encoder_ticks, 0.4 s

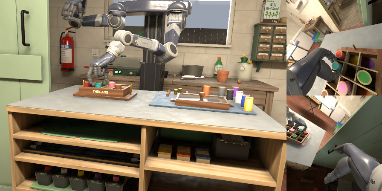R joints 79 94 -47 113 89 -97 34, 405 -311 1279, 0 0 -100, 100 0 0, 96, tips 15 -12 123, 21 106 124, 4 106 125, -13 107 122, -28 104 102. L joints 1 53 -36 51 34 -61 -10, 658 7 966, 0 0 -100, -82 57 0, 39, tips 15 -20 125, 24 -74 126, 6 -74 126, -10 -41 63, -22 -40 56. Torso joints 688. Base. Camera 1576 576 1115, -92 -35 -18, -36 93 5
2946,3116,1513,3334,3064,940,2435,96,15,-12,123,21,106,124,4,106,125,-13,107,122,-28,104,102,2060,2657,1640,2631,2440,1353,1938,39,15,-20,125,24,-74,126,6,-74,126,-10,-41,63,-22,-40,56,688,0,0,2048

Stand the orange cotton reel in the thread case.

2946,3117,1514,3335,3065,939,2436,96,15,-12,123,21,106,124,4,106,125,-13,107,122,-28,104,102,2114,2649,1647,2760,2430,1247,1964,40,15,-20,125,24,-75,126,6,-74,126,-10,-41,65,-22,-40,57,687,0,0,2048
